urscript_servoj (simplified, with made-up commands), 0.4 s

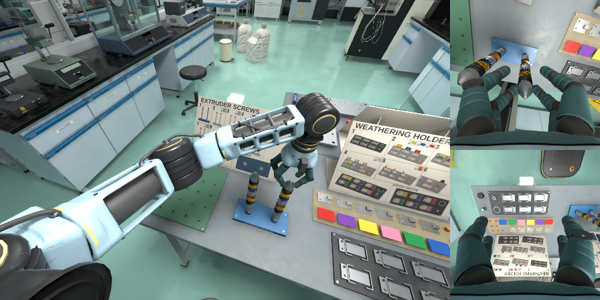R joints 17 112 2 108 -63 101 107, 359 -427 432, 0 0 -100, 0 100 0, 112, tips 19 -66 131, 19 66 131, -19 66 131, -19 -66 131. L joints 69 -1 -63 72 60 -108 167, 485 -50 246, 0 0 -100, 22 -97 0, 45, tips 19 31 131, 19 -31 131, -19 -18 132, -19 19 133. Torso joints 773. Base. Head 19 46. Camera 130 23 686, 66 23 -72, 32 -95 0
right: servoj([0.2918, 1.9580, 0.0392, 1.8777, -1.1032, 1.7700, 1.8744])
right: rq_move(0)
right: set_thumb([0.019, -0.066, 0.131])
right: set_index([0.019, 0.066, 0.131])
right: set_middle([-0.019, 0.066, 0.131])
right: set_ring([-0.019, -0.066, 0.131])
left: servoj([1.2052, -0.0260, -1.0911, 1.2570, 1.0478, -1.8818, 2.9060])
left: rq_move(152)
left: set_thumb([0.019, 0.031, 0.131])
left: set_index([0.019, -0.031, 0.131])
left: set_middle([-0.019, -0.018, 0.132])
left: set_ring([-0.019, 0.019, 0.133])
set_torso([0.773])
set_base([0.000, 0.000, 0.0000])
set_head([0.3287, 0.8005])

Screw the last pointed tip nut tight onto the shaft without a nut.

right: servoj([0.2928, 1.9577, 0.0387, 1.8778, -1.1032, 1.7704, 1.8743])
left: servoj([1.2459, -0.0460, -1.1445, 1.2186, 1.0982, -1.8460, 2.3604])
left: set_index([0.019, -0.030, 0.131])
left: set_middle([-0.019, -0.005, 0.127])
left: set_ring([-0.019, 0.005, 0.128])
set_base([0.000, 0.000, 0.0004])
